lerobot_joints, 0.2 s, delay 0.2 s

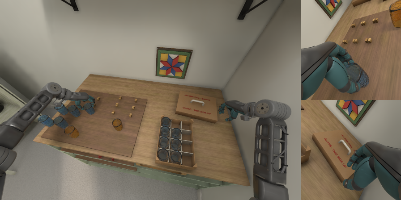R joints 40 19 -4 83 33 -87 -19, 665 -299 1035, 0 0 -100, 92 40 0, 34, tips 15 22 124, 23 71 125, 6 71 125, -10 41 67. L joints 51 62 -49 54 106 -65 -65, 587 550 949, -1 0 -100, -74 67 1, 50, tips 15 -13 124, 24 -77 125, 6 -78 125, -10 -40 66. Torso joints 413. Base. Camera 235 19 1573, 63 16 -76, 24 -97 0
{"right_j1.pos": 39.9, "right_j2.pos": 19.2, "right_j3.pos": -4.1, "right_j4.pos": 82.6, "right_j5.pos": 33.5, "right_j6.pos": -86.7, "right_j7.pos": -18.7, "right_grip.pos": 35, "right_thumb_x.pos": 14.5, "right_thumb_y.pos": 22.0, "right_thumb_z.pos": 124.0, "right_index_x.pos": 23.3, "right_index_y.pos": 70.9, "right_index_z.pos": 125.4, "right_middle_x.pos": 6.5, "right_middle_y.pos": 71.0, "right_middle_z.pos": 124.9, "right_ring_x.pos": -10.1, "right_ring_y.pos": 40.5, "right_ring_z.pos": 66.5, "left_j1.pos": 50.6, "left_j2.pos": 61.7, "left_j3.pos": -48.9, "left_j4.pos": 54.1, "left_j5.pos": 105.6, "left_j6.pos": -65.1, "left_j7.pos": -64.6, "left_grip.pos": 52, "left_thumb_x.pos": 15.0, "left_thumb_y.pos": -12.7, "left_thumb_z.pos": 124.4, "left_index_x.pos": 23.9, "left_index_y.pos": -77.1, "left_index_z.pos": 125.4, "left_middle_x.pos": 6.4, "left_middle_y.pos": -77.9, "left_middle_z.pos": 125.2, "left_ring_x.pos": -9.8, "left_ring_y.pos": -40.2, "left_ring_z.pos": 65.9, "t1.pos": 412.8, "forward.pos": 0.0, "left.pos": 0.0, "turn_left.pos": 0.0}

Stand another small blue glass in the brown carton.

{"right_j1.pos": 39.9, "right_j2.pos": 19.2, "right_j3.pos": -4.2, "right_j4.pos": 82.6, "right_j5.pos": 33.4, "right_j6.pos": -86.7, "right_j7.pos": -18.7, "right_grip.pos": 35, "right_thumb_x.pos": 14.6, "right_thumb_y.pos": 21.8, "right_thumb_z.pos": 124.0, "right_index_x.pos": 23.3, "right_index_y.pos": 71.1, "right_index_z.pos": 125.4, "right_middle_x.pos": 6.4, "right_middle_y.pos": 71.1, "right_middle_z.pos": 124.9, "right_ring_x.pos": -10.1, "right_ring_y.pos": 40.5, "right_ring_z.pos": 66.6, "left_j1.pos": 51.4, "left_j2.pos": 62.6, "left_j3.pos": -48.7, "left_j4.pos": 55.7, "left_j5.pos": 105.1, "left_j6.pos": -66.0, "left_j7.pos": -63.0, "left_grip.pos": 33, "left_thumb_x.pos": 16.1, "left_thumb_y.pos": -28.7, "left_thumb_z.pos": 122.5, "left_index_x.pos": 22.7, "left_index_y.pos": -70.1, "left_index_z.pos": 124.5, "left_middle_x.pos": 6.4, "left_middle_y.pos": -69.7, "left_middle_z.pos": 123.7, "left_ring_x.pos": -9.8, "left_ring_y.pos": -40.2, "left_ring_z.pos": 61.4, "t1.pos": 412.8, "forward.pos": -0.1, "left.pos": 0.0, "turn_left.pos": 0.0}
